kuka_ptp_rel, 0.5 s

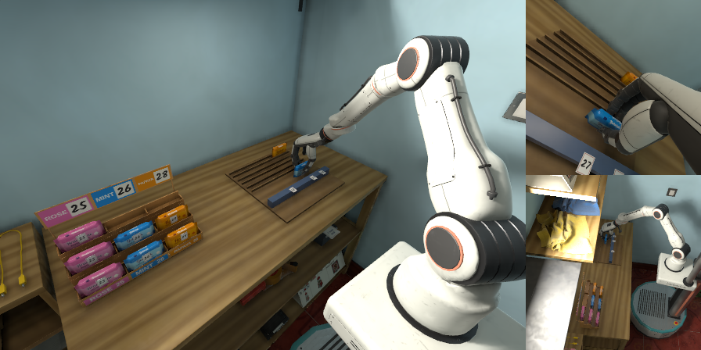R joints 28 43 93 -113 -27 99, 705 -241 873, 0 -1 -100, 99 13 0, 18, tips 21 47 176, 34 87 178, 9 86 177, -14 60 79, -31 59 72. Torso joints 578. Base. Camera 56 459 1493, 65 -48 -59, -57 -82 4

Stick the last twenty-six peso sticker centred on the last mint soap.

PTP_REL {A1 0.02, A2 -0.27, A3 0.03, A4 -0.39, A5 -0.14, A6 0.49}
GRIP(3.5)
